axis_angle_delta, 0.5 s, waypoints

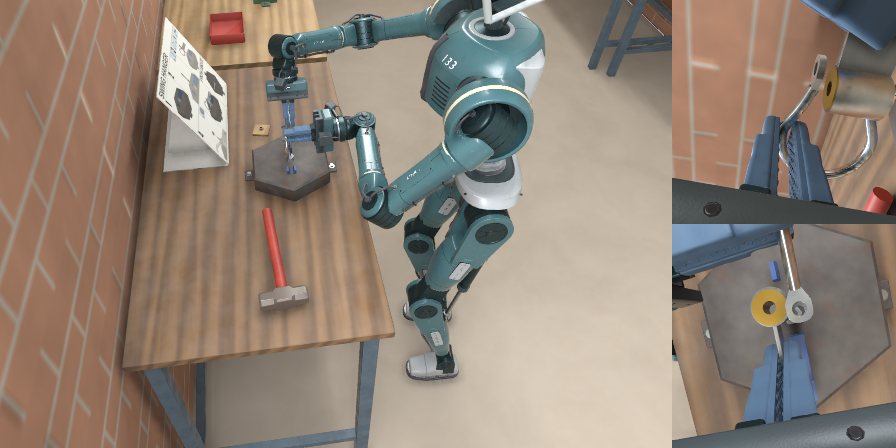R 507 -89 154, -6 33 -94, 98 18 0, 2. L 504 -4 179, 97 24 0, -1 5 -100, 9. Base. Camera 334 1164 1138, 2 -67 -75, -100 -3 0

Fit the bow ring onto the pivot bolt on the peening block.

right position: 1.0 -0.2 -0.1; rotation: 0.35 -0.79 -0.51 1.0; gripper: 0.0
left position: -0.9 0.1 -0.1; rotation: -0.16 0.52 0.84 0.3; gripper: 0.0
base: 0.0 0.0 0.0
